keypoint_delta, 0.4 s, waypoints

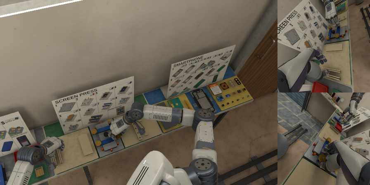R 2 1343 523, 0 100 0, -91 0 -42, 20, tips 13 30 124, 25 65 126, 6 65 125, -10 40 63, -21 40 56. L -294 1286 407, 0 100 0, -52 0 -85, 26, tips 15 -26 124, 24 -68 125, 7 -67 125, -10 -41 66, -21 -39 59. Base. Camera 1404, 7 86 51, 100 -8 0

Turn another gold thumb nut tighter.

R500500499488499481513499520t507533486i497479492m499483492r500500495l500501497 L501500500502499503497499495t500500500m500500500r500500500l500500500 B500500500
